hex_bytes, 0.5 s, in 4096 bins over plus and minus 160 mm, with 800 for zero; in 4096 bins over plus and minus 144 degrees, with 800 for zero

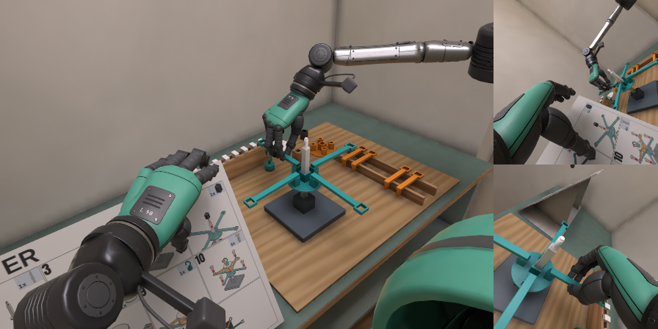R 49 412 623, -8 100 -3, -82 -8 -56, 6, tips 14 35 124, 23 56 125, 6 57 125, -10 43 56, -22 42 51. L -99 298 334, 1 74 67, -38 62 -68, 96, tips 15 12 123, 21 -106 124, 4 -106 125, -13 -107 122, -28 -104 102. Base. Camera 565, -5 57 82, 100 9 0

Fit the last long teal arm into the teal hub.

7FD7F7817800800800FFF7E676385780E84981780784B825800800800800800800800800800800800800000800800800800800800800800800800800800800800800800800800
